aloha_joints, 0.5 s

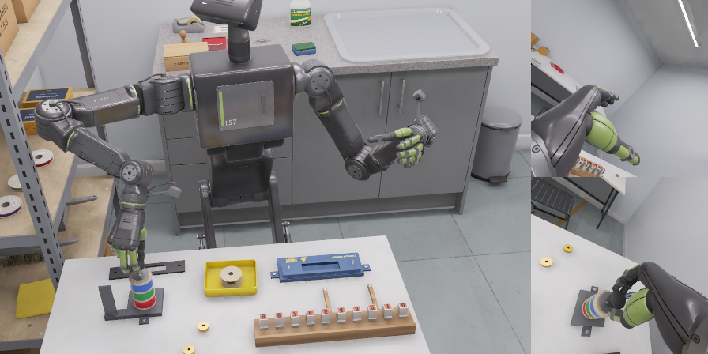R joints 107 71 -117 120 -128 70 -97, 468 -344 999, -1 0 -100, 91 -42 0, 28, tips 15 24 124, 24 67 125, 6 68 125, -10 43 56, -22 42 51. L joints 11 24 36 118 100 -63 38, 432 292 1227, 24 -97 9, -92 -26 -29, 96, tips 15 12 123, 21 -106 124, 4 -106 125, -13 -107 122, -28 -104 102. Torso joints 472. Base. Camera 1606 -220 2023, -80 14 -58, 19 98 -3
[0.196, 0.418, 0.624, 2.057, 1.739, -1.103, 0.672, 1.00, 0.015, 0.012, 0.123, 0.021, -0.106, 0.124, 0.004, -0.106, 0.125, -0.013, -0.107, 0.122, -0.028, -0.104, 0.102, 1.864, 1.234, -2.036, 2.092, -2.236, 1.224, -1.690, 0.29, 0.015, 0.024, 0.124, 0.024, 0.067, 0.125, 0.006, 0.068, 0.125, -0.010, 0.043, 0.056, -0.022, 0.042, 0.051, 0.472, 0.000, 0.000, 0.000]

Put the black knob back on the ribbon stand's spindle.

[0.195, 0.418, 0.625, 2.058, 1.739, -1.103, 0.672, 1.00, 0.015, 0.012, 0.123, 0.021, -0.106, 0.124, 0.004, -0.106, 0.125, -0.013, -0.107, 0.122, -0.028, -0.104, 0.102, 1.850, 1.227, -2.039, 2.089, -2.250, 1.218, -1.676, 0.14, 0.016, 0.037, 0.122, 0.023, 0.059, 0.123, 0.006, 0.064, 0.123, -0.010, 0.043, 0.056, -0.021, 0.042, 0.051, 0.472, 0.000, 0.000, 0.000]
